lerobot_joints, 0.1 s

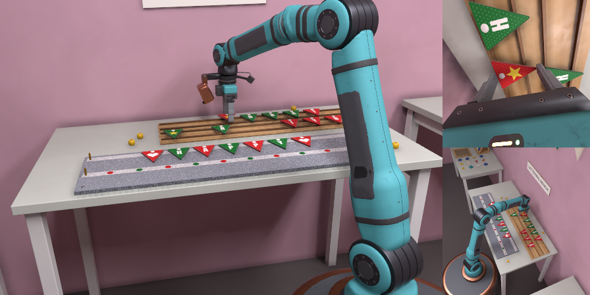R joints -8 14 95 0 71 -69, 779 107 38, 0 0 -100, -98 22 0, 82. Camera -554 694 499, 86 -36 -38, -39 -92 -3
{"j1.pos": -8.4, "j2.pos": 14.3, "j3.pos": 95.1, "j4.pos": 0.2, "j5.pos": 70.5, "j6.pos": -68.9, "grip.pos": 74}

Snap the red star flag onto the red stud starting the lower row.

{"j1.pos": -11.3, "j2.pos": 12.5, "j3.pos": 94.8, "j4.pos": 0.2, "j5.pos": 72.6, "j6.pos": -66.0, "grip.pos": 65}
